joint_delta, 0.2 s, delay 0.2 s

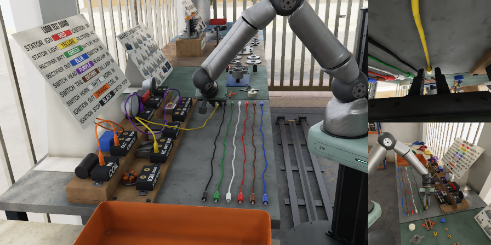R joints 32 34 -16 108 -43 62 -46, 248 -424 19, -65 -36 -67, 48 -88 0, 20. Torso joints 425. Base. Camera 1241 560 527, -59 -71 -39, -75 65 -5

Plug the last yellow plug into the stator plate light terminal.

R501502499503498495502500 B500500500
